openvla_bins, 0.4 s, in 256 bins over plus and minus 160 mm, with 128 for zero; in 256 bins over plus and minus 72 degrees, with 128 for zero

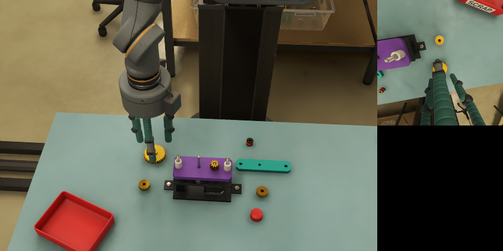R -78 40 1036, 3 65 76, -87 39 -30, 58. Base. Camera 857, -2 -65 -76

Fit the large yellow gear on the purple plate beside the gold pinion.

129 141 144 128 128 128 115 128 128 128
